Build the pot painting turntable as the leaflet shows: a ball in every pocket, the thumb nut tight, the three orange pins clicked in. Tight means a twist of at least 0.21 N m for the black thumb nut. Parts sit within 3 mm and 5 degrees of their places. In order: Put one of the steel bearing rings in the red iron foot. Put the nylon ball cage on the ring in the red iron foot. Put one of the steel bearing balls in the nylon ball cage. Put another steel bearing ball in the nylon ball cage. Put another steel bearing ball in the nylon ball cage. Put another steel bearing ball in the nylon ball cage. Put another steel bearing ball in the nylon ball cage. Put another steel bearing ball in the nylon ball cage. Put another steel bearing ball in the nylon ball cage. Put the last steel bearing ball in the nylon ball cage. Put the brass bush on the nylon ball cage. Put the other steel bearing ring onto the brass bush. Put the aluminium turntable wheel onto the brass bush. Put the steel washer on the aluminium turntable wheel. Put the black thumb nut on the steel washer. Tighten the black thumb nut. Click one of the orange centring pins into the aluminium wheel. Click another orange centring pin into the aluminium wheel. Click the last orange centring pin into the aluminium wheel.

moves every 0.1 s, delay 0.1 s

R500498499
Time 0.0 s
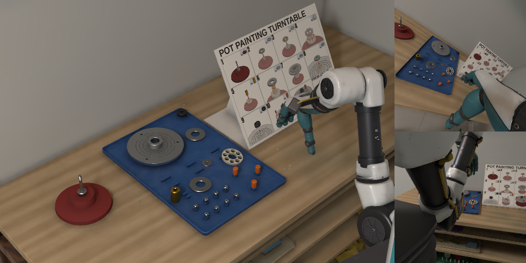C538 R558733550500600500451500587096t515488623i521606624m504606625r487607622l472604602e601749495

hold
R501499499501500499500
R504500501502500498500
R508501503503499497500
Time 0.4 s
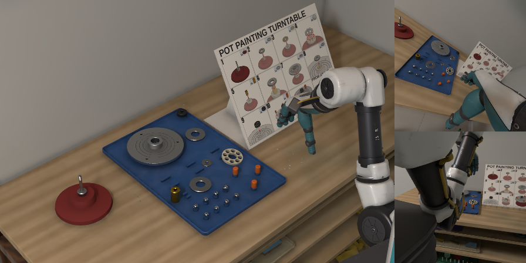C538 R559733551501600501451500587096t515488623i521606624m504606625r487607622l472604602e601749495

R513501505505499496500
R517502506506499495500
R521503508507498494500
R525502509508498492500
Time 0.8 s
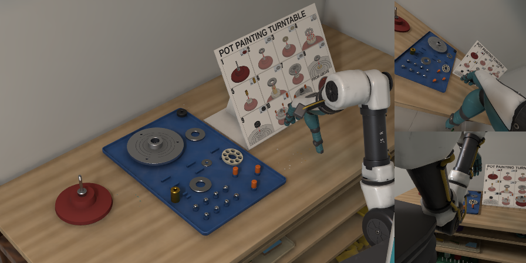C538 R565735554507599508449497586096t515488623i521606624m504606625r487607622l472604602e606751496

R529502510510498490500
R531501510511497489500
R534501510512496487500
R538499510513496485500
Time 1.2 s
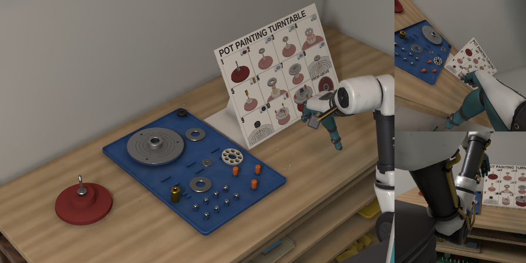C538 R578736559520595523445492583096t515488623i521606624m504606625r487607622l472604602e615755497

R541497509513496483500
R543494508514495481500
R545492507515495478500
R546491507516494475500
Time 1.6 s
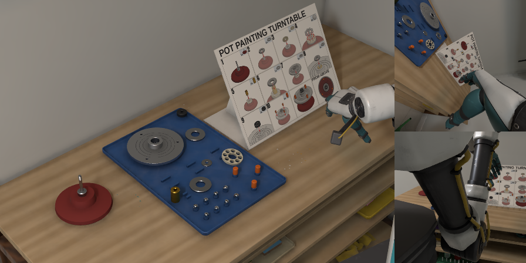C538 R596734564541581542438491578096t515488623i521606624m504606625r487607622l472604602e629759498

R547491508516494472500
R548492511516494467500
R550492514516495462500
R548492516516495457500
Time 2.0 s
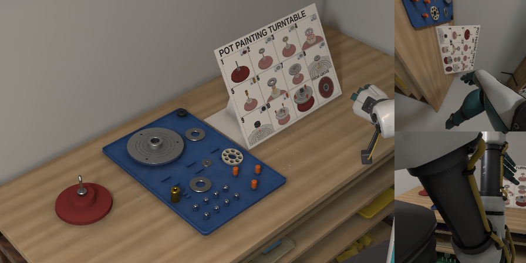C538 R616730569565547560430504572096t515488623i521606624m504606625r487607622l472604602e648761496

R546491517516494452500
R541490517515494447500
R533488514515493444500
R523486510514492442500
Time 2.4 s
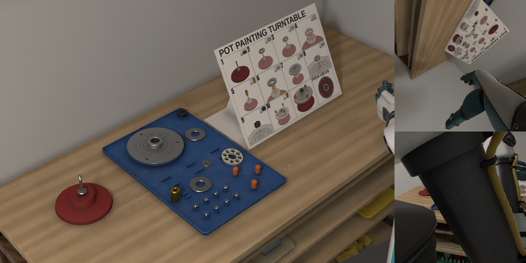C538 R633723577567477570441540570096t515488623i521606624m504606625r487607622l472604602e670759490

R512486506514490439500
R500487503514488437500
R488489499515487439500
R476489495517486442500
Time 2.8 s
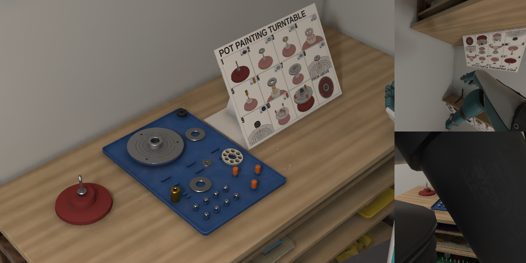C538 R631716578513426566474562574096t515488623i521606624m504606625r487607622l472604602e691749485

R467487494520486448500
R460484493523487454500
R457480493525488460500
R456478492527489465500
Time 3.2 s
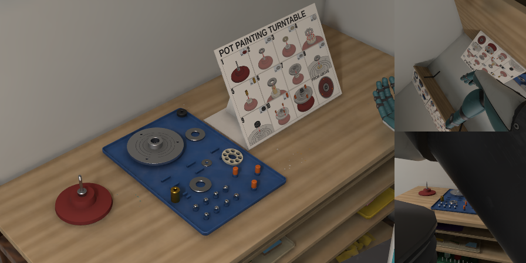C538 R616711575461418543493549587096t515488623i521606624m504606625r487607622l472604602e697744485

R457477491528489468500
R458480490529491470500
R460485489529492470500
R461492488530493470500
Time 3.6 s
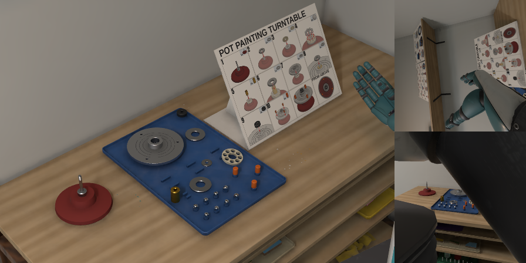C538 R598704570426433506495514599096t515488623i521606624m504606625r487607622l472604602e693746490

R464498488530493470500
R467503489530494470500e485505514
R470508490529495471500e487502515
R474513492529495471500
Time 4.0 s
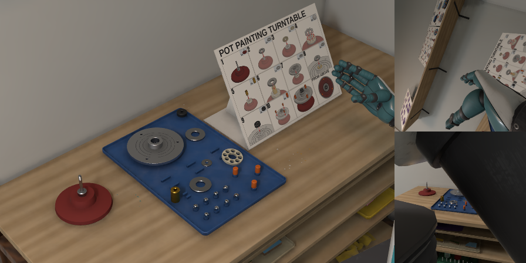C538 R584709564405477477483474595096t515488623i521606624m504606625r487607622l472604602e686748495

R478517494528495472500
R482521497527495472500
R487523499526495472500
R491525502525495473500
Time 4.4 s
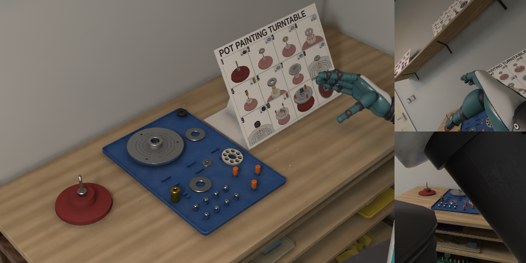C538 R577719564407523470463452579096t515488623i521606624m504606625r487607622l472604602e680750500

R496525504524494473500
R500525506523493474500
R504523507521493475500
R507523508520493476500
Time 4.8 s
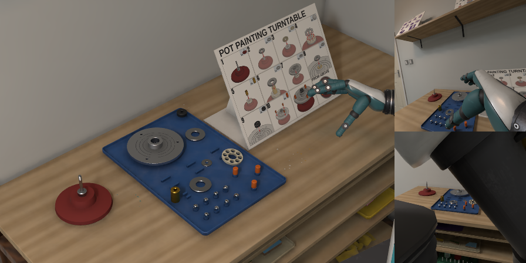C538 R578731567424561475439448559096t515488623i521606624m504606625r487607622l472604602e674749506

R509521508518493477500
R512519508516493478500
R514517509514493479500
R515515509513493480500
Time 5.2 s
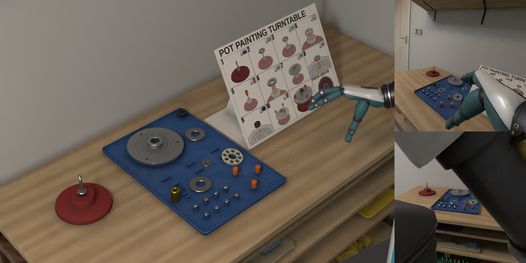C538 R584740571448584484420458542096t515488623i521606624m504606625r487607622l472604602e669748510

R516513508512493481500
R517511507510493482500
R517508506508494483500
R517506506507494484500
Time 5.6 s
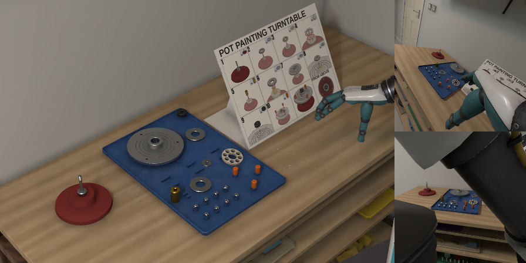C538 R591745574467594491409471531096t515488623i521606624m504606625r487607622l472604602e664747514

R516505505506494485500
R515504504505494487500
R514502503504494488500
R513501502504495490500
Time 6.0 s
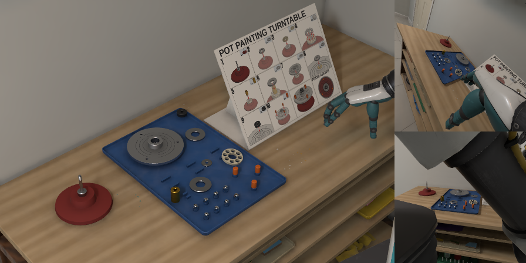C538 R599748577487599497403488521096t515488623i521606624m504606625r487607622l472604602e661746517

R512500501503496491500
R510500501502497492500
R508499501502497493500
R506499500501497495500
